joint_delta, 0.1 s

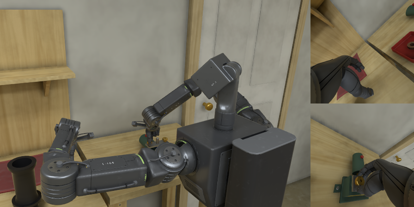R joints 117 5 -127 97 -98 75 -53, 532 -27 99, 0 0 -100, 79 -61 0, 19, tips 10 23 104, 21 55 105, 5 55 105, -8 36 47, -18 35 42. L joints 124 85 -121 115 78 -58 27, 488 378 149, 0 -1 -100, -99 11 0, 54, tips 13 -6 105, 20 -73 106, 5 -73 106, -8 -34 56, -18 -33 50. Torso joints 699. Base. Camera -557 687 777, 78 -53 -35, -55 -83 3

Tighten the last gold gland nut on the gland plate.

R513509506511500499491502t500499500i500502500m500502500r500500500l501499501 L500500500500500500500499t500500500i500501500m500501500r500500499l500500500 B500500500
